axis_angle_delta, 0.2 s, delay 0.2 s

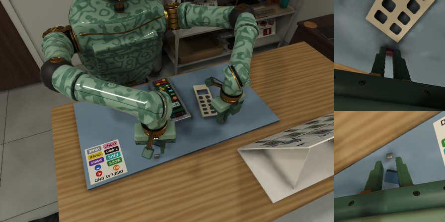R 675 -67 864, 0 0 -100, -36 -93 0, 25. L 641 209 829, 0 0 -100, -14 99 0, 15. Base. Camera 989 -180 1468, -57 27 -78, 42 91 0

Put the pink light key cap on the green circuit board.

left position: 0.0 0.0 3.2; gripper: 0.5
base: 0.0 0.0 0.0
